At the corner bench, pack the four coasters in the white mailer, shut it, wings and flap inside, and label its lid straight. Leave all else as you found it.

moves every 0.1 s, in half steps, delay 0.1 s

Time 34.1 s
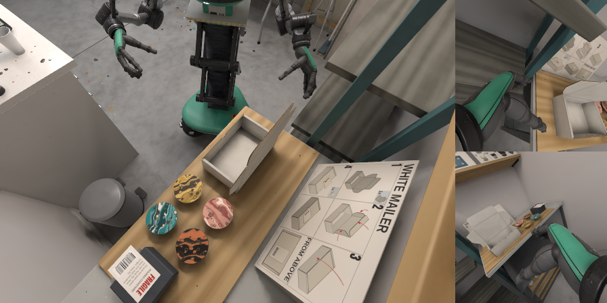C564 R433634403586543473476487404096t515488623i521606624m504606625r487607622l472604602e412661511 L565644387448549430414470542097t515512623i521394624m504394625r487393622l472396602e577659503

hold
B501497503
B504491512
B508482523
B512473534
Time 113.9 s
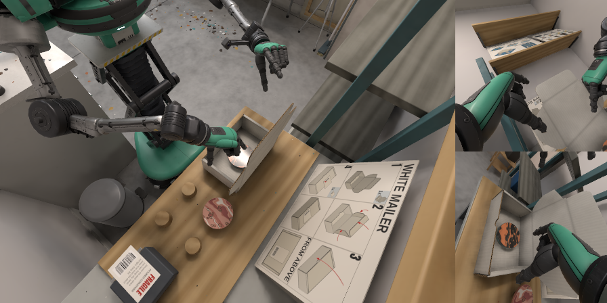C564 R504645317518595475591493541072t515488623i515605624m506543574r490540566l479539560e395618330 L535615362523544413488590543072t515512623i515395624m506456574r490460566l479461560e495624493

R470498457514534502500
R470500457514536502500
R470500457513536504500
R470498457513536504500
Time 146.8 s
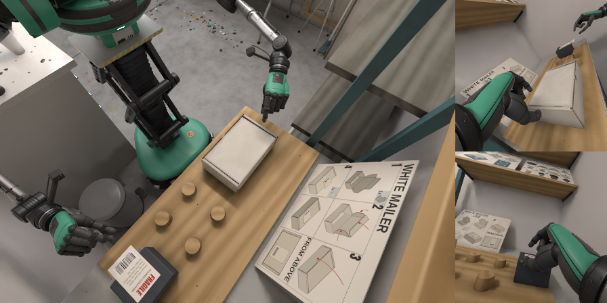C564 R429643257587547485534420450013t515527624i515566625m506544574r490540566l479539560e334598329 L535646356485586451510550586033t515486624i515421625m506456574r490460566l478461560e507616473

R454490434509506499500
R477496467
hold
hold
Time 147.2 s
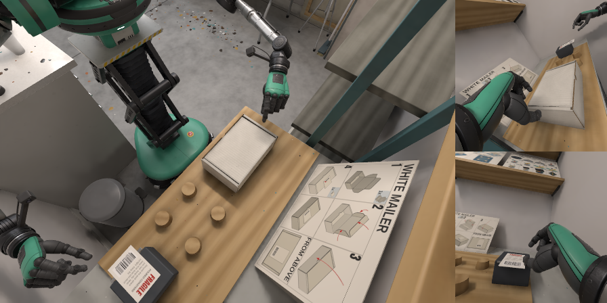C564 R420641244588546486531423444013t515527624i515566625m506544574r490540566l479539560e337599327 L534646356485586451510550586033t515486624i515421625m506456574r490460566l478461560e507616473

hold
hold
R514522509492500493500
R528546518485500487500
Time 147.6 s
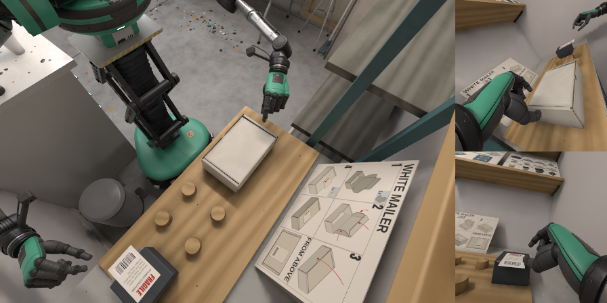C564 R420641244588546485531423444013t515527624i515566625m506544574r490540566l479539560e337599327 L535646356485586451510550586033t515486624i515421625m506456574r490460566l478461560e507616473

R537560521483500482500
R539556517484500484500
R539542509489500490500
R537526497494500494500
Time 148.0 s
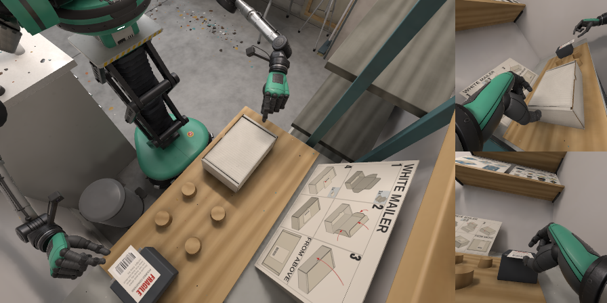C564 R427651247592534481522414453013t515527624i515567625m506544574r490540566l479539560e348613329 L534646356485586451510550586033t515486624i515421625m506456574r490460566l478461560e507616473

R532512487
R526506483
R517500487
hold
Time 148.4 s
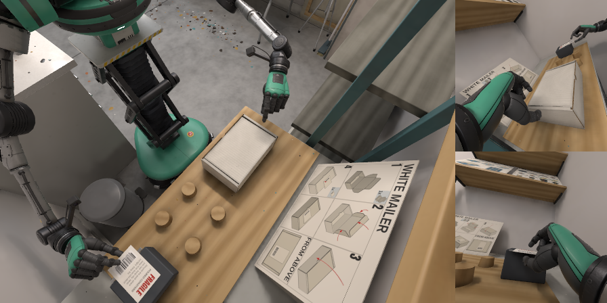C564 R434655245593531480520412456013t515527624i515567625m506544574r490540566l479539560e361618328 L535646356485586451510550586033t515486624i515421625m506456574r490460566l478461560e507616473

hold
hold
hold
Rt500502500i500499500
